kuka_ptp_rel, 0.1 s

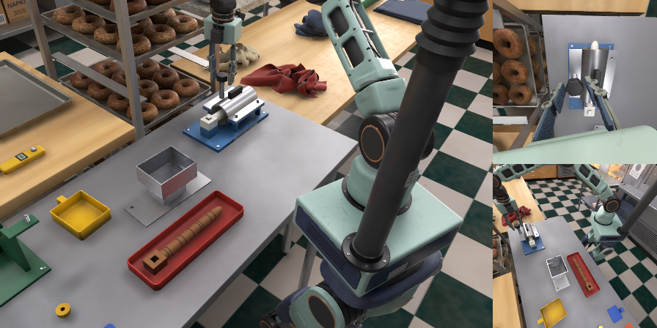R joints 10 53 26 61 -22 70 -113, 665 32 144, -1 0 -100, -79 -61 0, 47. Torso joints 410. Base. Camera -368 606 822, 63 -41 -66, -52 -86 5

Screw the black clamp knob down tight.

PTP_REL {A1 1.11, A2 0.63, A3 2.33, A4 -0.26, A5 -1.95, A6 0.59, A7 -11.43}
